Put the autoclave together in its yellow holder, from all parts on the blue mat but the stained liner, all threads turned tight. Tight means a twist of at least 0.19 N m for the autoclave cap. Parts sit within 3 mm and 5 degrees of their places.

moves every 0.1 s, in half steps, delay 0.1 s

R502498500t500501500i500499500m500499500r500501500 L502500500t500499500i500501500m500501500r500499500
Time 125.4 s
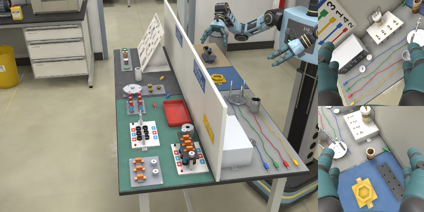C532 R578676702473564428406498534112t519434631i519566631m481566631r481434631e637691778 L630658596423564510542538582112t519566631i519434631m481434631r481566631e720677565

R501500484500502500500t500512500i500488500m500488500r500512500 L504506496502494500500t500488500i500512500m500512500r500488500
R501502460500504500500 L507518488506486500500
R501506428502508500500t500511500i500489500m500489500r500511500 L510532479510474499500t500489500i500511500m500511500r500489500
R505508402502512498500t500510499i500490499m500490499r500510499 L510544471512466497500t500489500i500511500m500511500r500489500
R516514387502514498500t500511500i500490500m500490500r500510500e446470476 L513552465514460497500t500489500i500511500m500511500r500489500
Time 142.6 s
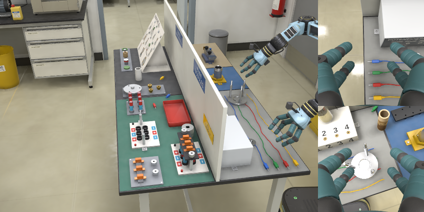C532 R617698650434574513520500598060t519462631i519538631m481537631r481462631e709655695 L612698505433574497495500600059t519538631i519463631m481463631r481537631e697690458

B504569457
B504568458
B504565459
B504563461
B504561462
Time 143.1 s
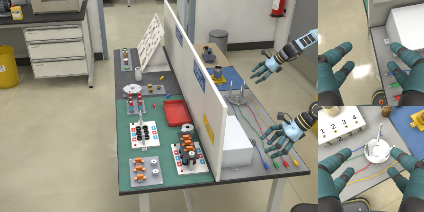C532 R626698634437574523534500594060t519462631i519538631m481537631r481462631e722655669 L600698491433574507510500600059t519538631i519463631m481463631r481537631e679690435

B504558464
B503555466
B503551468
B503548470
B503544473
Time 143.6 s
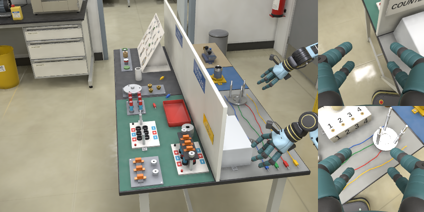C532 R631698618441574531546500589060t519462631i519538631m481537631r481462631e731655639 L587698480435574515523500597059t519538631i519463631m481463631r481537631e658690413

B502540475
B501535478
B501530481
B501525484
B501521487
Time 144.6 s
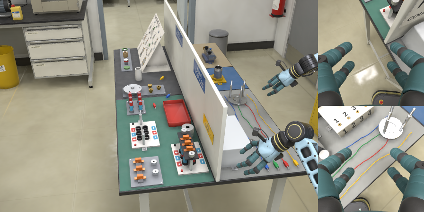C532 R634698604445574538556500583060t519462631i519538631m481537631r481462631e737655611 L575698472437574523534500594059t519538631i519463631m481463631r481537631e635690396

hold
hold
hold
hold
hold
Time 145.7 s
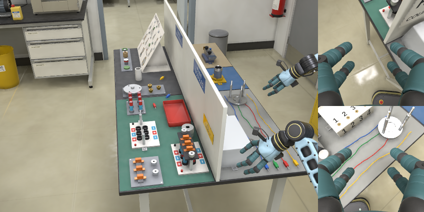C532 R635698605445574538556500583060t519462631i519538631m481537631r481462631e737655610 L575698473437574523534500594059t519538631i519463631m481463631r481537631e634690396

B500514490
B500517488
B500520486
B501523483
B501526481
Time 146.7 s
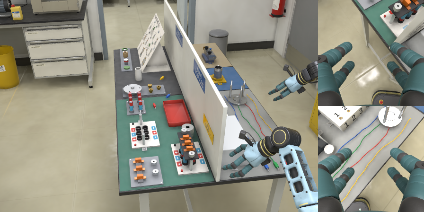C532 R639698591450574545567500574060t519462631i519538631m481537631r481462631e741655585 L562697468440574531547500588059t519538631i519463631m481463631r481537631e613690385

B501542469
B502545467
B502548466
B501550464
B502552462
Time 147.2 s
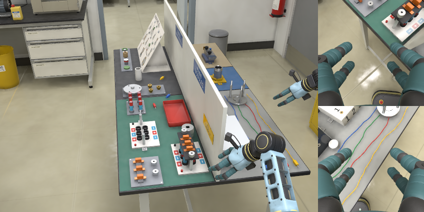C532 R642698577457574551576500564060t519462631i519538631m481537631r481462631e742655555 L549698466445574539558500581059t519538631i519463631m481463631r481537631e585690376

B502554460
B502556459
B502558458
B503560457
B503562455
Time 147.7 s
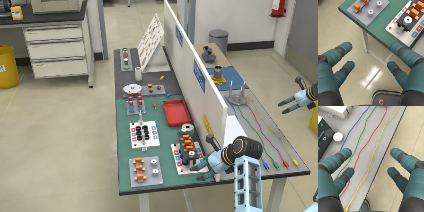C532 R643698560465574557586500552060t519462631i519538631m481537631r481462631e738655522 L533698465452574547570500571059t519538631i519463631m481463631r481537631e555690370

B503564454
B503565453
B503566451
B503568450
B503569450
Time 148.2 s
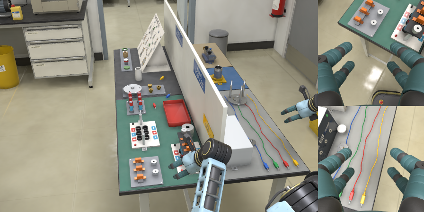C532 R640698541477574563594500535060t519462631i519538631m481537631r481462631e727655486 L515698468462574555582500557059t519538631i519463631m481463631r481537631e520690370

B503570450
B503571449
B504571448
B504572447
B504573447
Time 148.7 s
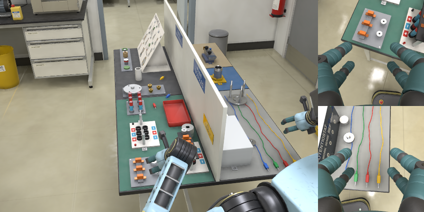C532 R634698523488574566598500518060t519462631i519538631m481537631r481462631e712655458 L498698473472574561591500542059t519538631i519463631m481463631r481537631e489690375

B503573447
B504573447
B504573447
B504573447
B503573447
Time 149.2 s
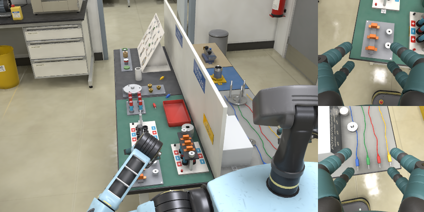C532 R624698504502574567600500498060t519462631i519538631m481537631r481462631e687655425 L481698483485574565597500522059t519538631i519463631m481463631r481537631e452690389

B503573447
B504572447
B504571448
B503571449
B503570449
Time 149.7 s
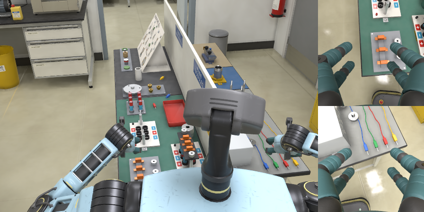C532 R610698488515574565597500478060t519462631i519538631m481537631r481462631e656655397 L465698496498574567600500502059t519538631i519463631m481463631r481537631e419690410

B504569449
B504568450
B503567452
B502565453
B503564454
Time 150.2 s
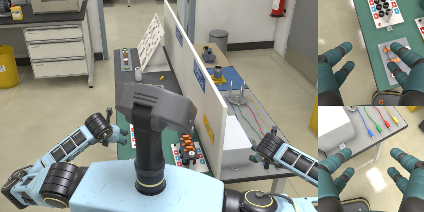C532 R593698474528574561591500458060t519462631i519538631m481537631r481462631e616655374 L453698512512574566598500482059t519538631i519463631m481463631r481537631e387690440

B503563454
B503561456
B502558457
B502556459
B502555460
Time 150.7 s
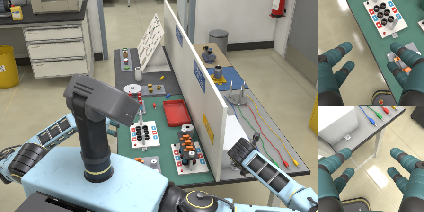C532 R579698467537574556583500445060t519462631i519538631m481537631r481462631e589655366 L446698525522574563594500467059t519538631i519463631m481463631r481537631e372690462

B502553462
B502551463
B502548465
B501546467
B501543469
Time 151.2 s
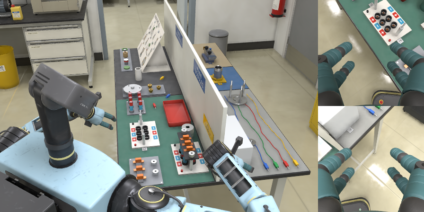C532 R564698462545574550575500434060t519462631i519538631m481537631r481462631e560655360 L441698539531574560589500454059t519538631i519463631m481463631r481537631e359690487

B501541470
B501538472
B501535474
B501532476
B501530478
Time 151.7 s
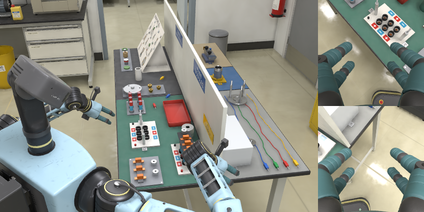C532 R553698460550574545567500426060t519462631i519538631m481537631r481462631e537655359 L439698549537574556583500445059t519538631i519463631m481463631r481537631e351690507

B500527481
B500524483
B500521485
B501518487
B500514489
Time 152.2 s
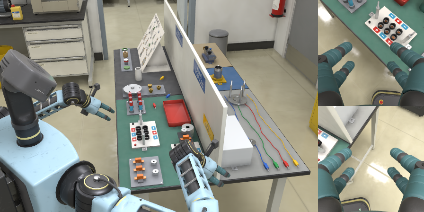C532 R546698459553574541562500421060t519462631i519538631m481537631r481462631e520655360 L438698556541574553579500439059t519538631i519463631m481463631r481537631e347690522

B500511492
B500508494
B500506496
hold
hold
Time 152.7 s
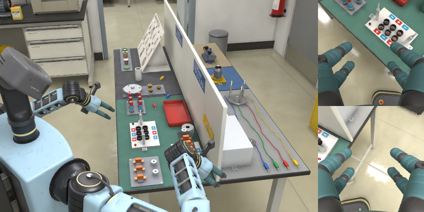C532 R544698459554574540560500420060t519462631i519538631m481537631r481462631e516655360 L438698558542574552578500437059t519538631i519463631m481463631r481537631e346690526

hold
hold
hold
hold
B500501500
B501504498
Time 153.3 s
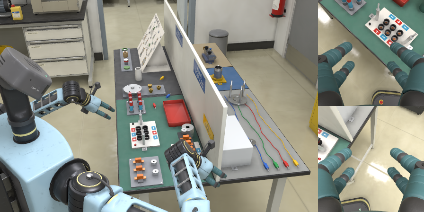C532 R544698458554574540560500420060t519462631i519538631m481537631r481462631e516655360 L438698558542574552578500437059t519538631i519463631m481463631r481537631e346690526

B503509495
B505514492
B506519490
B507524488
B509529486
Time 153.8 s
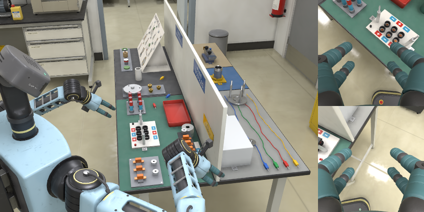C532 R542698460554574539558500419060t519462631i519538631m481537631r481462631e512655363 L439698562543574552576500435059t519538631i519463631m481463631r481537631e346690533

B511533483
B512537481
B513541479
B515545477
B516548474
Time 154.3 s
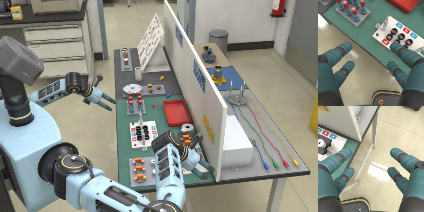C532 R535698468557574535553500415060t519462631i519538631m481537631r481462631e499655373 L439698577546574549572501431059t519538631i519463631m481463631r481537631e344690554

B517552473
B519555471
B520558470
B521561468
B521564467
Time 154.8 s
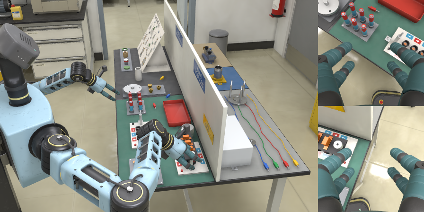C532 R525698483561574528542500409060t519462631i519538631m481537631r481462631e475655395 L442698602552574543563500423059t519538631i519463631m481463631r481537631e346690594

B522565466
B523567465
B523568465
B524569464
B524569464
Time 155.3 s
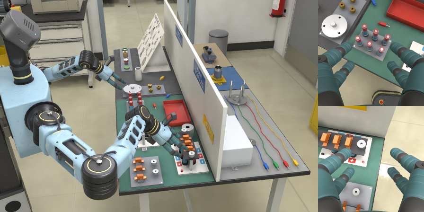C532 R516698499564574521531500405060t519462631i519538631m481537631r481462631e458655415 L448698627557574536554500416059t519538631i519463631m481463631r481537631e350690627

B524570463
B524570463
B524570464
B523569465
B523568465
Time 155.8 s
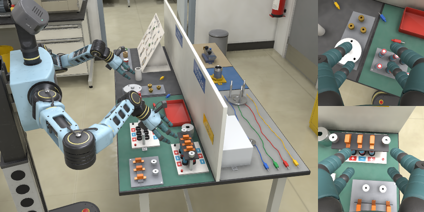C532 R508698519566574512518500402060t519462631i519538631m481537631r481462631e439655443 L459698655561574528541500409059t519538631i519463631m481463631r481537631e362690668

B523566465
B522565466
B521563467
B521560468
B520557470
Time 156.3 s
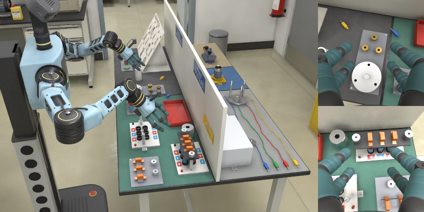C532 R503698541567574502503500400060t519462631i519538631m481537631r481462631e423655478 L474698683564574519528500404059t519538631i519463631m481463631r481537631e382690712

B518555472
B517552474
B516548475
B514544477
B513540479
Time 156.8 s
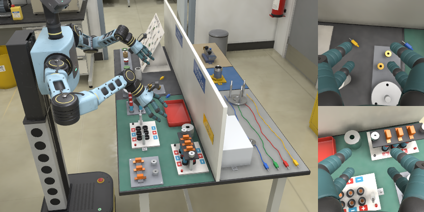C532 R502698557567574495493500400060t519462631i519538631m481537631r481462631e416655502 L487698701566574512518500402059t519538631i519463631m481463631r481537631e398690739

B512536481
B510531483
B509527486
B507523489
B505518491
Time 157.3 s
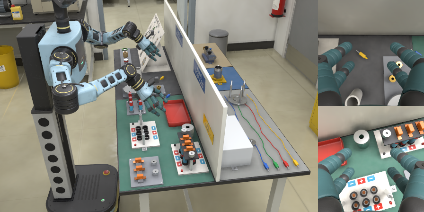C532 R501698566566574491487500401060t519462631i519538631m481537631r481462631e413655514 L495698710567574508512500401059t519538631i519463631m481463631r481537631e407690752

B504513493
B503508496
hold
hold
hold
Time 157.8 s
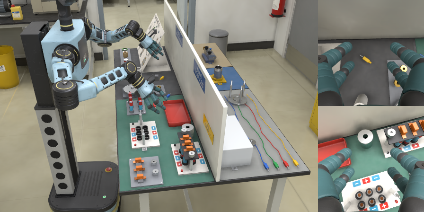C532 R502698569566574490485500401060t519462631i519538631m481537631r481462631e412655519 L499698714567574507510500400059t519538631i519463631m481463631r481537631e411690757

hold
hold
hold
R510514505500502498500t500495500i500505500m500506500r500495500 L488504501500490500500t500499500
R523532510500506498500 L476508500500480500500
